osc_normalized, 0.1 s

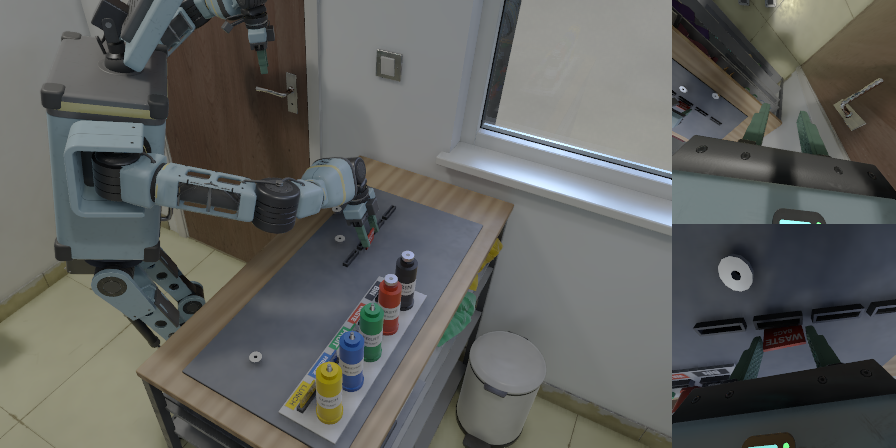R 606 -198 41, 26 -20 -95, 61 79 0, 59. L 404 267 358, 8 -1 -100, 17 99 0, 39. Base. Camera 242 -1277 1025, 18 75 -64, 97 -24 0

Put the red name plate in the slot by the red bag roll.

[0.000, 0.000, 0.000, 0.000, 0.000, 0.000, 0.09, 0.000, 0.000, 0.000, 0.000, 0.000, 0.000, 0.29, 0.000, 0.000, 0.000]
